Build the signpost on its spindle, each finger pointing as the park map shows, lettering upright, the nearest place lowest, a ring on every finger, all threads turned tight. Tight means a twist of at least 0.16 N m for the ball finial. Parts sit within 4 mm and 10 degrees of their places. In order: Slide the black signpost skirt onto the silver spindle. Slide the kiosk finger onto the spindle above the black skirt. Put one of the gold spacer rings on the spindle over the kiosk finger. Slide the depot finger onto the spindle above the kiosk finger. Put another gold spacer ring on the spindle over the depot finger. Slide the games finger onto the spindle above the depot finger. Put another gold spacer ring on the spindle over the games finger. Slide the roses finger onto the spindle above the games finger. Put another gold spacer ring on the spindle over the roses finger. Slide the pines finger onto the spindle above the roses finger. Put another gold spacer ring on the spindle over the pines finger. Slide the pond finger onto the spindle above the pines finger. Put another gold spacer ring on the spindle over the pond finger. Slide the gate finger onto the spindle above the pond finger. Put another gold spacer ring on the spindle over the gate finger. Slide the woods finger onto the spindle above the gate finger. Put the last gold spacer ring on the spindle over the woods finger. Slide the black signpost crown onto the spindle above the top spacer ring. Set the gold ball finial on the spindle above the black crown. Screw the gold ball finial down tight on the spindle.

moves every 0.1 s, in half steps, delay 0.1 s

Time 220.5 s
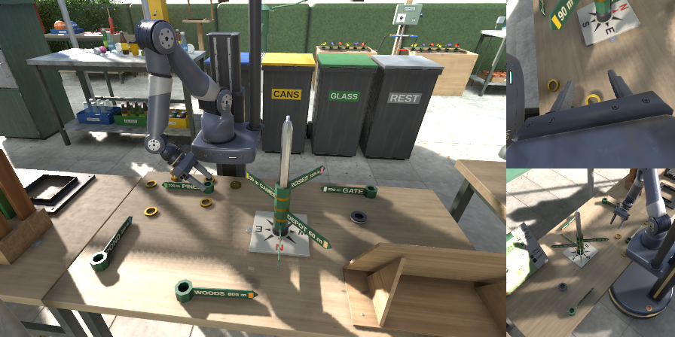C533 R452655464573568493486504401065e419532482

R455568539493482493500
R478552526494484494500
R493534514497488498500
R498516506498494499500
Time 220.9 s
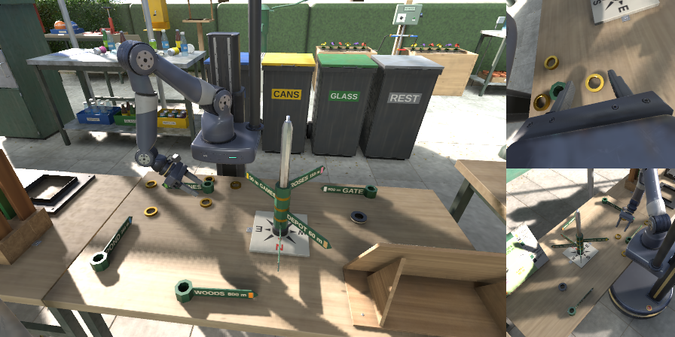C533 R446666470577564498497501400065e408544478

R501506503
hold
hold
hold
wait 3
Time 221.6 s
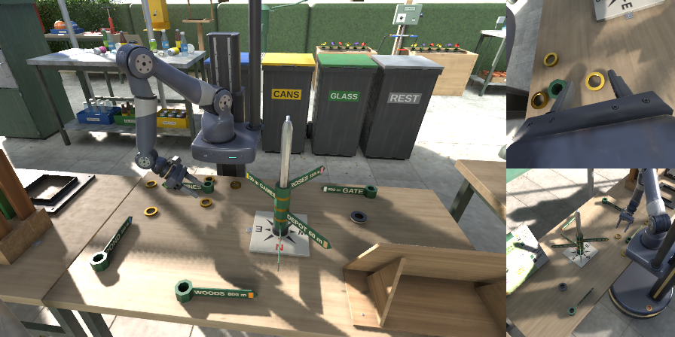C533 R446667470577564499498500400065e407545478

R502500501
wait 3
R517506499
R534516499499498502500
R532542499
R520564499
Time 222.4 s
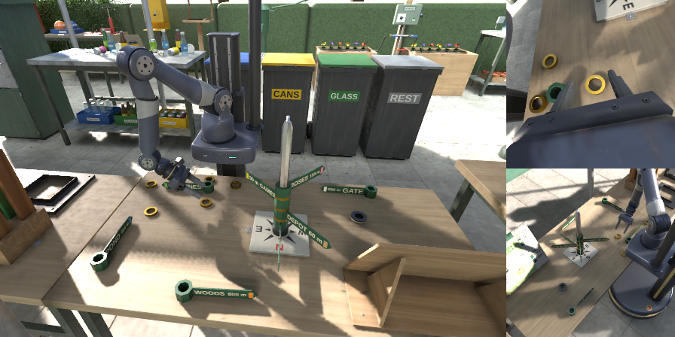C533 R450670470577564499499500400065e409549473

R510558499
R504538501
R499518502
hold
